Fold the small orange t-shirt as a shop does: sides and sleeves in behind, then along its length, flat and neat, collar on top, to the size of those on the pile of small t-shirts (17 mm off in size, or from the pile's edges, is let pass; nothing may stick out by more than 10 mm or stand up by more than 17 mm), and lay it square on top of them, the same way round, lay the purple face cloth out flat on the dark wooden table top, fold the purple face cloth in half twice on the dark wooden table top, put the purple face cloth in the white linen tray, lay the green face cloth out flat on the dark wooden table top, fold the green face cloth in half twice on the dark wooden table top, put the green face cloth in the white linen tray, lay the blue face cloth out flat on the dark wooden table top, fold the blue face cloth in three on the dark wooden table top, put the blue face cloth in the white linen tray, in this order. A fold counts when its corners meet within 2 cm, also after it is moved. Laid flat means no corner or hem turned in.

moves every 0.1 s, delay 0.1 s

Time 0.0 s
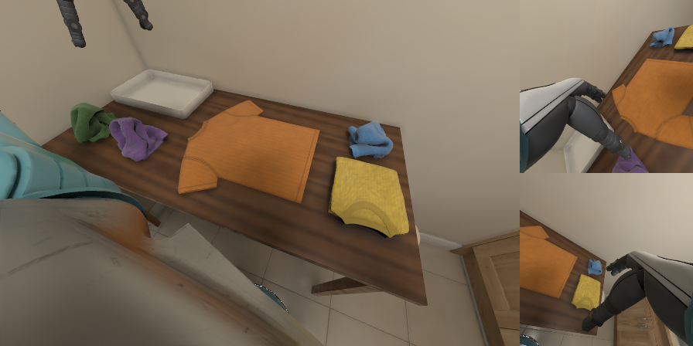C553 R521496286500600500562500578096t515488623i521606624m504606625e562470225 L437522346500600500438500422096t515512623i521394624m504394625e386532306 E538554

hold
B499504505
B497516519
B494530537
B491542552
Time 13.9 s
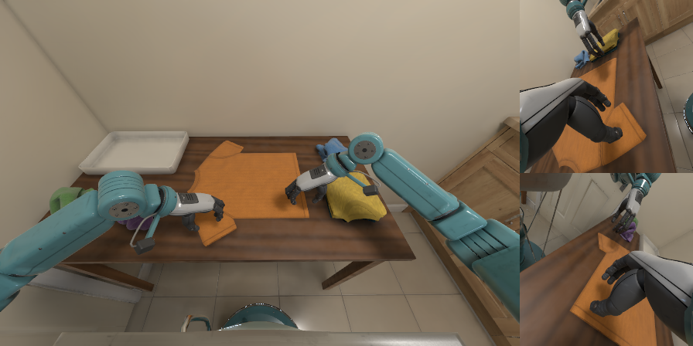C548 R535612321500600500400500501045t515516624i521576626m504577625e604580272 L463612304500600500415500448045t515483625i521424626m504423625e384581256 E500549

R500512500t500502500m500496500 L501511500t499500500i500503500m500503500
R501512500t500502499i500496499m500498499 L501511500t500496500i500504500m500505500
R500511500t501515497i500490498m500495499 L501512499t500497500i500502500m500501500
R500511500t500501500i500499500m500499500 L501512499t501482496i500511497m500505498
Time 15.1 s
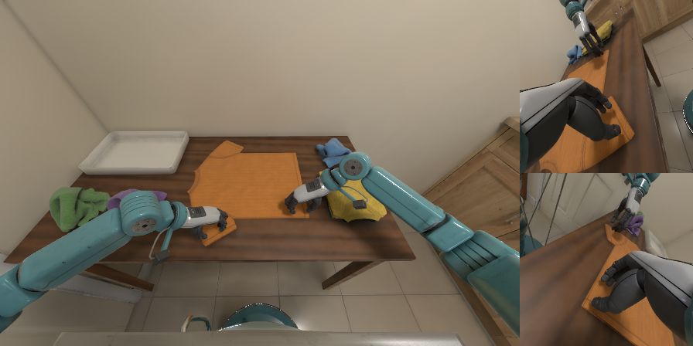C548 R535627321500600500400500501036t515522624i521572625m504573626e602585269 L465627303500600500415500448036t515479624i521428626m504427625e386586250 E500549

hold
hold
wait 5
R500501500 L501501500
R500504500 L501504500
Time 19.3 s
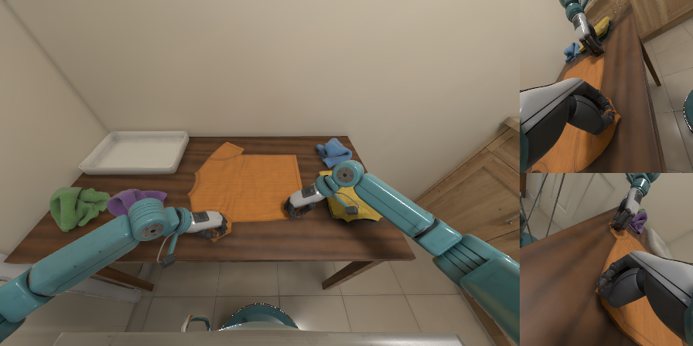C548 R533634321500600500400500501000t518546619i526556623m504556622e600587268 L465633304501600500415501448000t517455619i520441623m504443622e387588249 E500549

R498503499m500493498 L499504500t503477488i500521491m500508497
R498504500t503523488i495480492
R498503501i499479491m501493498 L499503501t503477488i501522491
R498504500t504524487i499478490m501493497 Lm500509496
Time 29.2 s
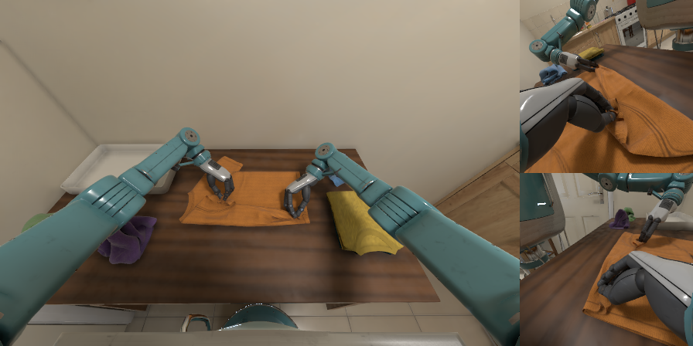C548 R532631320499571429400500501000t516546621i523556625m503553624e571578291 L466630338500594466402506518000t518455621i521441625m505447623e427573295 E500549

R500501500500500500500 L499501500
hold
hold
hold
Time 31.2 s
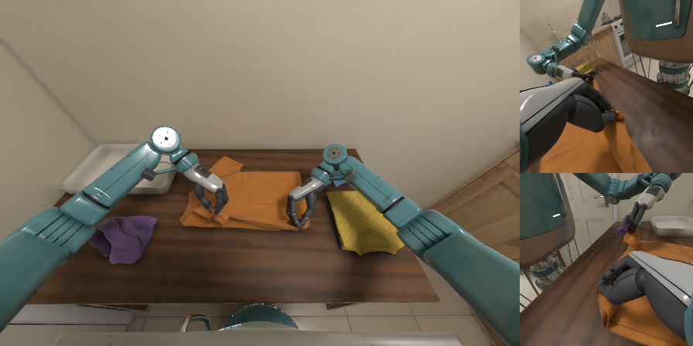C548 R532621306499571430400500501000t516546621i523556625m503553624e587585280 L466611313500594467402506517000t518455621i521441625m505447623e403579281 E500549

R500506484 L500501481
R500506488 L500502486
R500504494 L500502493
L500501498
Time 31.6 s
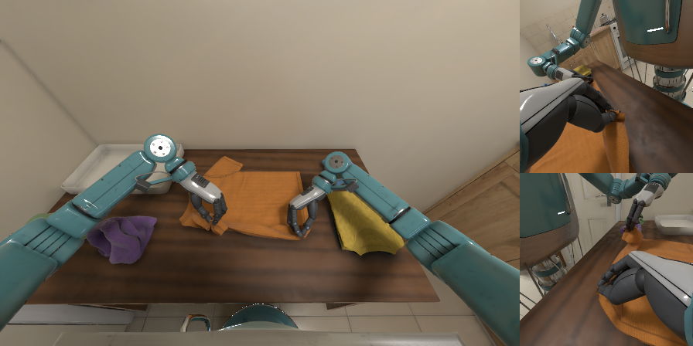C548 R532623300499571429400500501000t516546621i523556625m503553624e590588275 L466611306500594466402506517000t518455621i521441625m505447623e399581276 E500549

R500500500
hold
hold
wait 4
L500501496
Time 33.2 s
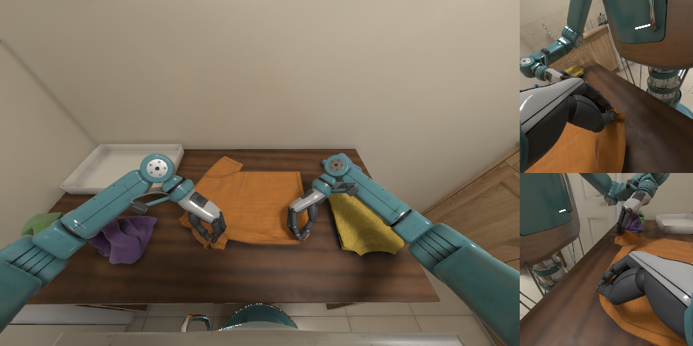C548 R532625299499571429400500501000t516546621i523556625m503553624e591588274 L466618294500594466402506517000t518455621i521441625m505447623e394584267 E500549

R500503500 L498508492
hold
L499501499
L500500500
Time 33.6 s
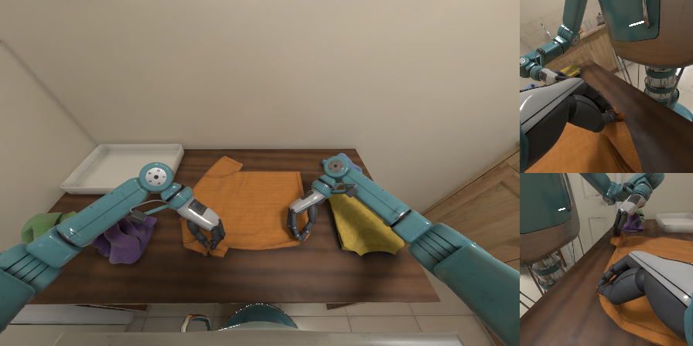C548 R532626299499571429400500501000t516546621i523556625m503553624e591588274 L465620292500594466402506517000t518455621i521441625m505447623e393585266 E500549

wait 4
R500499501 L500496504
R500498502 L499493509
R500497504 L499490514
R500497505 L499489518
R500498505 L500489520
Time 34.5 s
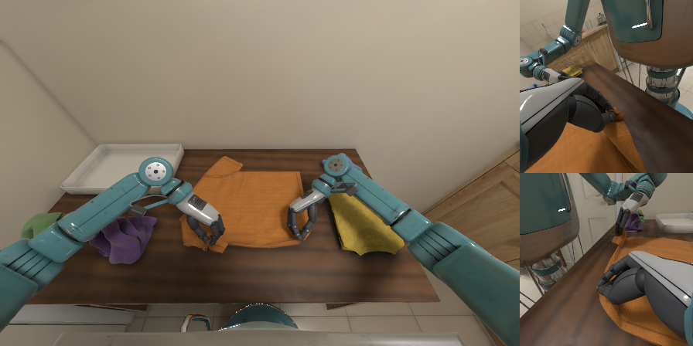C548 R532625300499571429400500501000t516546621i523556625m503553624e590588275 L465617296500594466402506517000t518455621i521441625m505447623e395583269 E500549

R500498505 L499492520
R499499506 L500495520
R499499506 L500498520
R500500507 L500501521
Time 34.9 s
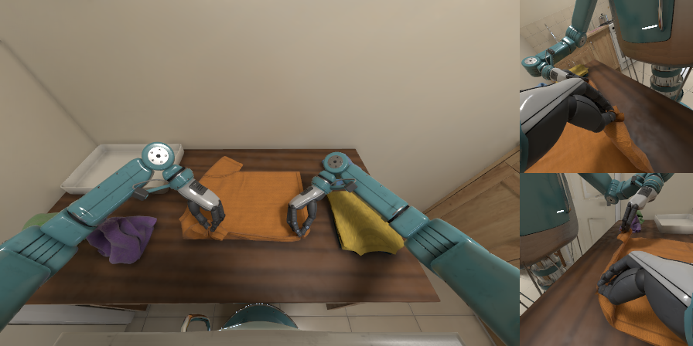C548 R531624302499571429400500501000t516546621i523556625m503553624e589587277 L465614305500594466402506517000t518455621i521441625m505447623e398582275 E500549

R500501507 L500504521
R500503507 L500507521
R500503507 L500510520
R500503508499500500500 L500512519500501500500
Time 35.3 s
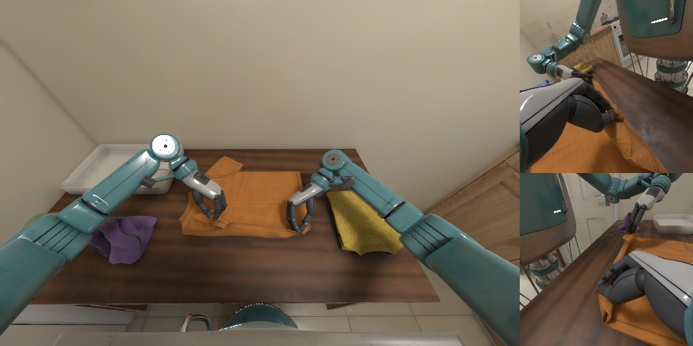C548 R532625305499571429400500501000t516546621i523556625m503553624e587586279 L465615312500594466402506517000t518455621i521441625m505447623e402581279 E500549

R500504507 L500513518498501500500
R500505506497500500500 L500514518495502500500
R500506506495500500500 L500515517493503499500
R500506506494500500500 L500517515492504498500
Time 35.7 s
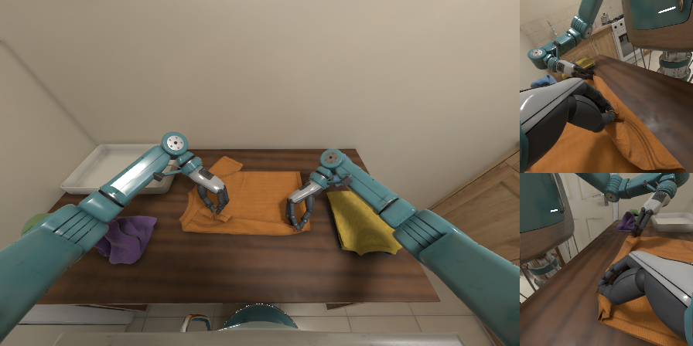C548 R532626308499569428400500501000t516546621i523556625m503553624e584585281 L465621320500593462402507518000t518455621i521441625m505447623e409580284 E500549

R500507505494500500500 L500518514492504498500
R500506503495500500500 L500516511493504499500
R500504502497500500500 L500512507495502500500
R500503501 L500507503498501500500
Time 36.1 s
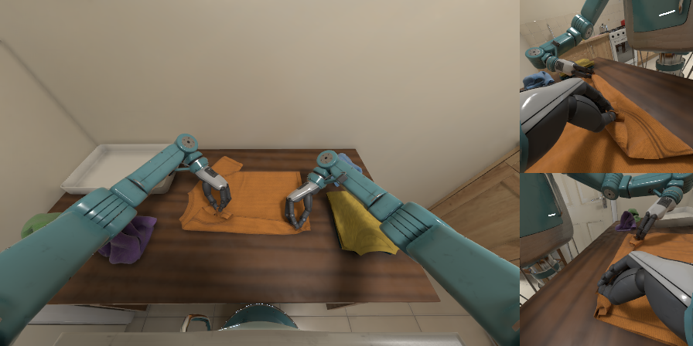C548 R532629310499562422400500501000t516546621i523556625m503553624e577584285 L465628325500587451404513523000t518455621i521441625m505447623e425576293 E500549

R500501500
hold
hold
R500500500499500500500
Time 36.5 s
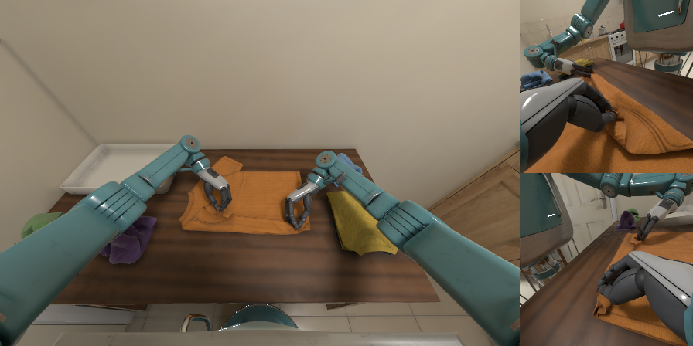C548 R532629310499562421400500501000t516546621i523556625m503553624e577584285 L465629326499587450404513524000t518455621i521441625m505447623e426576293 E500549

hold
hold
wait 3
L499500500
hold
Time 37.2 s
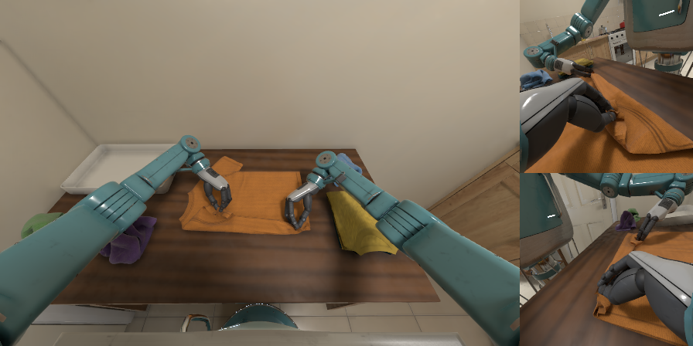C548 R532629310499561421400500501000t516546621i523556625m503553624e577584285 L465629326499587450404513524000t518455621i521441625m505447623e426576293 E500549

hold
hold
R500501504 L500500502
R500501508 L500500504
R500500510 L501501505
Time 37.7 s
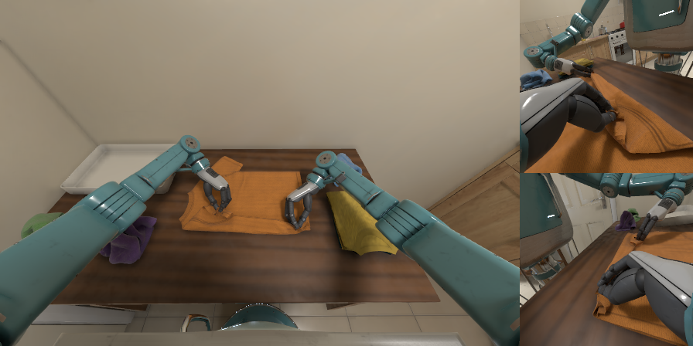C548 R532629310499561421400500501000t516546621i523556625m503553624e576583286 L465629326499587450404513524000t518455621i521441625m505447623e426576293 E500549

R500500509 L501501504
hold
L500500501
R501500500
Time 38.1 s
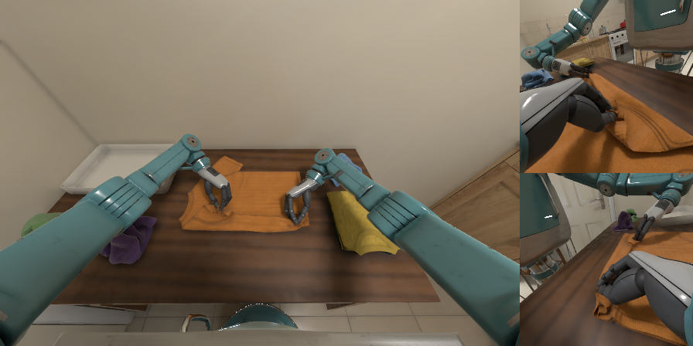C548 R532629314499561421400500501000t516546621i523556625m503553624e572580289 L465629328499587450404513524000t518455621i521441625m505447623e429574295 E500549

hold
hold
hold
Rt504524487i497479490m502493496 Lt501476487i499522490m500506497
Rt501506496i498493496m501502499 Lt499493497i499510496m500497500
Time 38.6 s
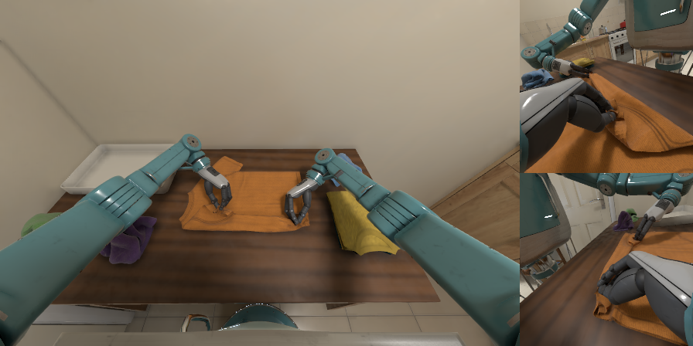C548 R532629314499561421400500501000t516546621i522556625m504553624e572580289 L465629328499587450404513524000t518455621i520441625m504447623e429574295 E500549

Rt500485502i499508500m501513501 Lt498514502i501495499m500487501
Rt500477503i500514500m500516501 Lt497521503i503490500m500484502
Rt501476504i499515501m500514502 Lt497523503i502488501m500485502
Rt500487502i500508501m500507501 Lt499513502i501492501m500493501
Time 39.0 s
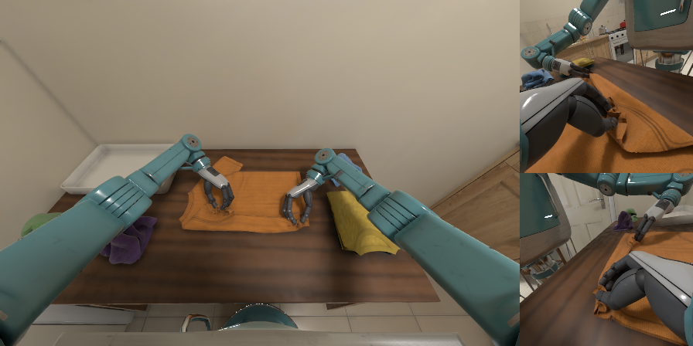C548 R532629314499561421400500501020t515531623i521566625m504567625e572580289 L465629328499587450404513524020t516469624i521434625m504434625e429574295 E500549

Rt500496500m500502500 Lt500504500i500498500m500498500
Rt500501500i500499500
Lt500499500
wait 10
R499497504503500500500 L500497504502499501500
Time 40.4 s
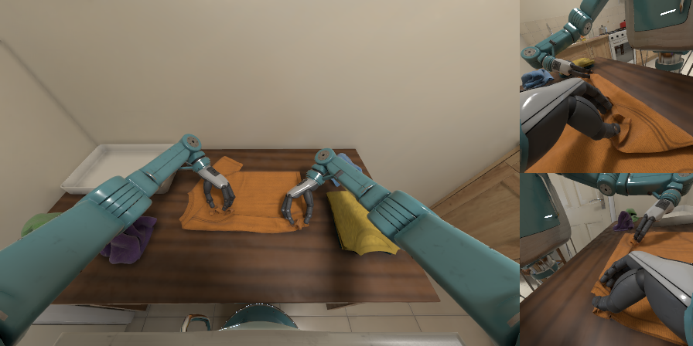C548 R532629314499561421400500501031t515524625i521570625m504570625e572580289 L465629328499587450404513524032t515476624i521430625m504430625e429574295 E500549

R499493507507500500500 L500493508505497501500
R500489511511500500500 L500488512509496502500
R500487513514500500500 L499486514511494502500
R500486515516500500500 L500485514511493502500
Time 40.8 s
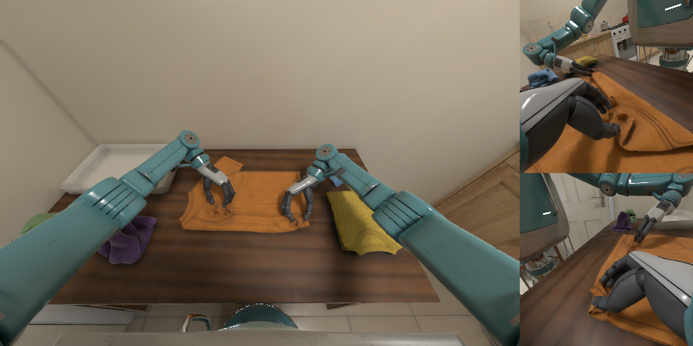C548 R532627317499570429400500501031t515524625i521570625m504570625e577580288 L465626332499591458403509521032t515476624i521430625m504430625e423574294 E500549

R500487514516500500500 L500487513510492502500
R500488513515500500500 L499489512509491502500
R500488513515500500500 L499490512508491502500
R501489513516500500500 L498490512508491501500
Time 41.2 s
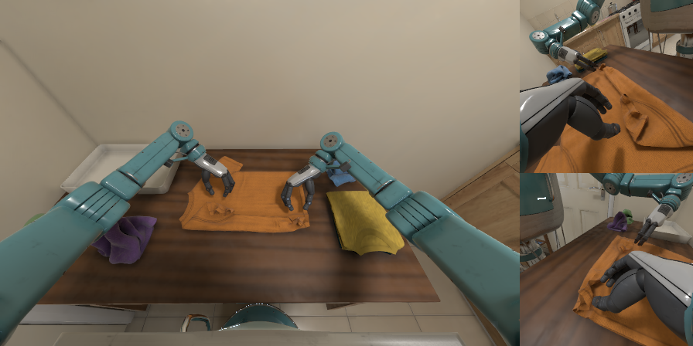C548 R532622324500584446400500501031t515524625i521570625m504570625e583578287 L465621338501596471401503509032t515476624i521430625m504430625e416574291 E500549

R501489512516500501500e516495496 L499490511508490501500e485498495
R502490512516500500500 L498491510508490502500
R501491512515500500500 L498491510508490502500
R501492511515500500500 L498492510508490501500
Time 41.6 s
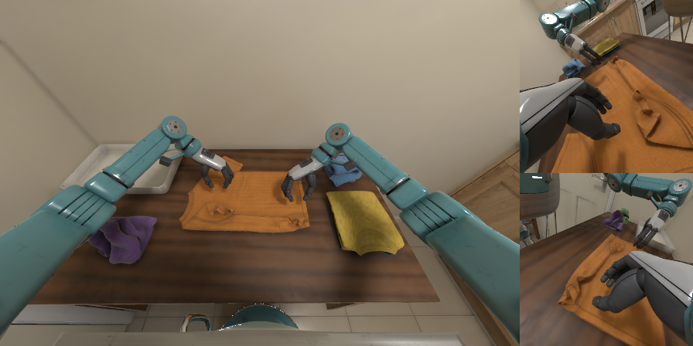C548 R532618330500594467400501501031t515524625i521570625m504570625e588577286 L464617343501599483400501496032t515476624i521430625m504430625e410574289 E500549

R502492510515500501500 L497493509508491501500
R502492510516500501500 L497494507508491502500
R502494509515500500500 L497495506507491502500
R502496507512500500500 L498497505506492501500
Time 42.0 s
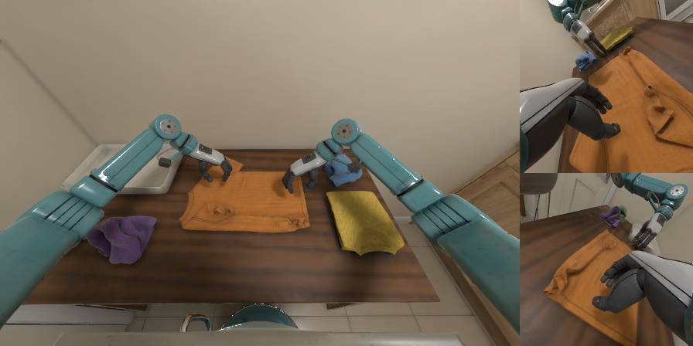C548 R533615335500599486400500501031t515524625i521570625m504570625e592577284 L463615347501600493401500484032t515476624i521430625m504430625e407575287 E500549

R502497505509500500500 L499498503505494500500
R501498503505500500500 L499499501
hold
hold
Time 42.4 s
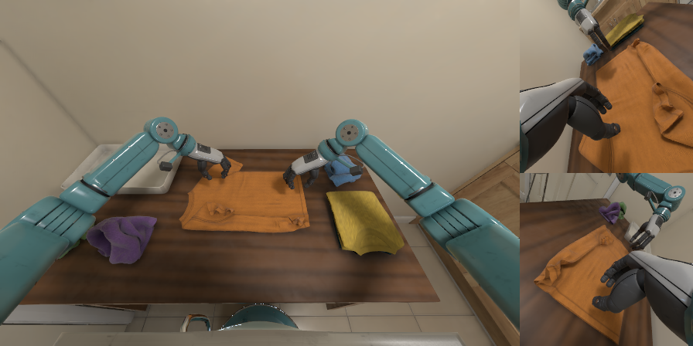C548 R534614337500600500400500501031t515524625i521570625m504570625e595577282 L463614348501600500403501475032t515476624i521430625m504430625e404575284 E500549

hold
R499501490502500500500t500505500i500495500m500496501 L500501491501503501500t500501500i500499500m500499500
R498501479504500500500 L500501481502506501500
R498501467506500500500t500505500i500495500m500495500 L499502469504510501500
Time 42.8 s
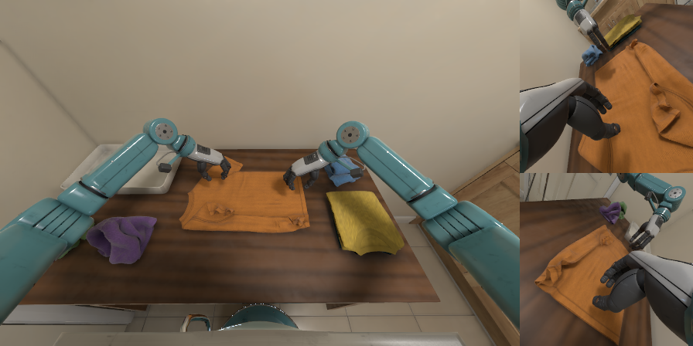C548 R533614335500600502400500501027t515526625i521567625m504569626e596578281 L463614346500600501402500478033t515477624i521430625m504429625e403576283 E500549

R498502460507501500500t500502500i500498500 L499503463505512501500
R498503458508500500500t500509497i500494498m500496498 L498505462505514502500
R498504461508500501500t499502500i500498500m500498500 L499506464505514502500
R498505465508500501500t500507498i500495499m500498499 L499508467505514501500
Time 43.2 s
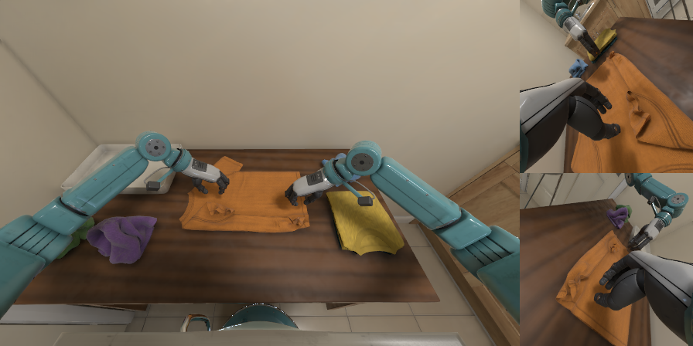C548 R532615318500599514400500502014t515533623i521561625m504563624e607582267 L462616330499600510400499498034t515477624i521429625m504429625e394578274 E500549

R499506468508500500500t502517494i499489496m500494498 L499510469505514501500
R499508472507500500500t500501500i500499500m500499500 L499512472505513501500
R499512475506500500500t501506498i500496499m500497500 L500515475504511501500
R500521479t499489504i501507503m500502502 L501523479502507501500
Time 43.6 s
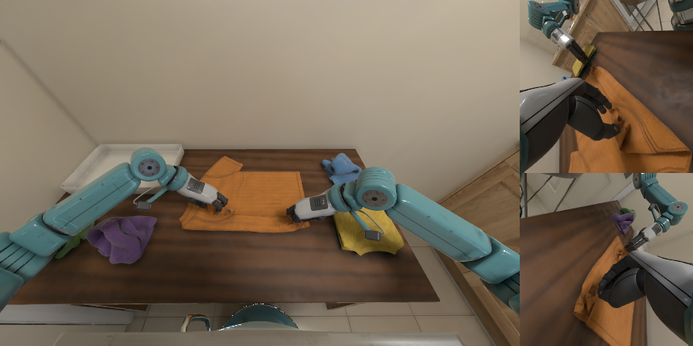C548 R532618306500597525400500502003t516540622i521557624m504560624e613583256 L462621318500599517401497516034t515477624i521429625m504429625e389580267 E500549

R500528485501499500500 L500528484
R500527494 L500525492
R500520500500500500500i500502500 L501518499
R500511502t500499500 L501509502
